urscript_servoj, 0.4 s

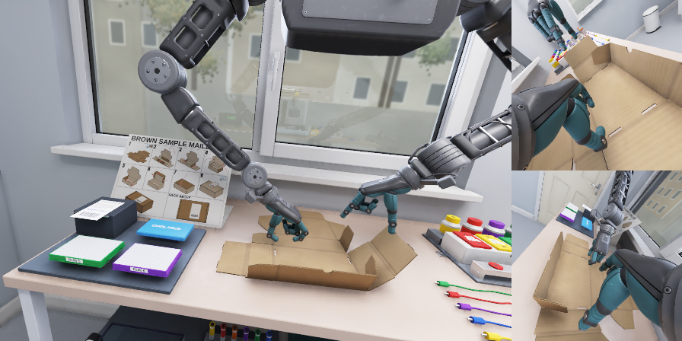R joints 1 59 -108 119 -60 -34 67, -46 -114 970, 1 8 -100, 32 95 8, 72, tips 15 -12 123, 15 106 124, 6 44 74, -10 41 66. L joints -11 44 -80 96 6 -11 -15, -8 82 855, 1 -5 -100, 2 100 -5, 25, tips 16 -18 112, 17 -74 106, 6 -44 74, -10 -40 65. Torso joints 666. Base. Camera -611 145 1230, 96 7 -27, 10 -99 9
servoj([0.0125, 1.0318, -1.8902, 2.0711, -1.0555, -0.5878, 1.1768]) # right
rq_move(64) # right
set_thumb([0.015, -0.012, 0.123]) # right
set_index([0.015, 0.106, 0.124]) # right
set_middle([0.006, 0.044, 0.074]) # right
set_ring([-0.010, 0.041, 0.066]) # right
servoj([-0.1945, 0.7662, -1.4036, 1.6740, 0.1083, -0.2005, -0.2644]) # left
rq_move(188) # left
set_thumb([0.016, -0.018, 0.112]) # left
set_index([0.017, -0.074, 0.106]) # left
set_middle([0.006, -0.044, 0.074]) # left
set_ring([-0.010, -0.040, 0.065]) # left
set_torso([0.666])
set_base([0.000, 0.000, 0.0000])

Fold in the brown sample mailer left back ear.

servoj([-0.1375, 0.9027, -1.8134, 2.0398, -1.0475, -0.8688, 1.2931]) # right
rq_move(63) # right
set_thumb([0.015, -0.013, 0.123]) # right
set_ring([-0.010, 0.041, 0.065]) # right
servoj([-0.0907, 0.8838, -1.4743, 1.6591, 0.1881, -0.0256, -0.2346]) # left
rq_move(176) # left
set_thumb([0.016, -0.016, 0.107]) # left
set_index([0.016, -0.078, 0.108]) # left
set_middle([0.006, -0.044, 0.075]) # left
set_ring([-0.010, -0.040, 0.066]) # left
set_base([0.000, 0.000, 0.0001])
